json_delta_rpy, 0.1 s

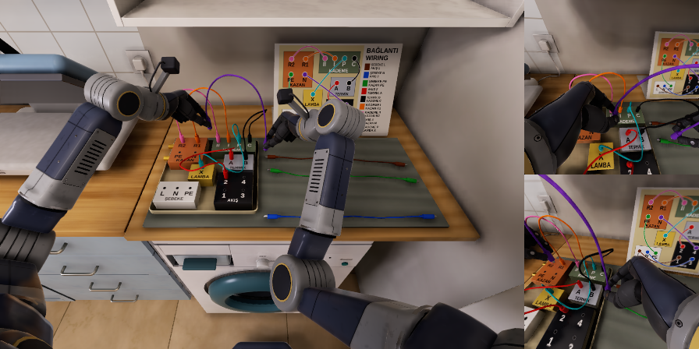R 599 -15 1041, 5 60 -80, 100 -8 1, 0, tips 15 37 124, 16 59 126, 7 45 63, -10 43 56, -22 42 51. L 631 149 1087, 16 -60 -78, -97 -25 0, 0, tips 15 -38 124, 16 -60 126, 7 -45 63, -10 -43 56, -22 -42 51. Base. Head 0 48. Camera 114 1 1455, 67 0 -75, 0 -100 0

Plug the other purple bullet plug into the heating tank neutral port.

{"right": {"position": {"x": -12.2, "y": 14.6, "z": -8.0}, "rotation": {"roll": 0.1, "pitch": 0.0, "yaw": -1.8}}, "left": {"position": {"x": 4.8, "y": 13.8, "z": -16.4}, "rotation": {"roll": -0.1, "pitch": -0.1, "yaw": 1.4}}}
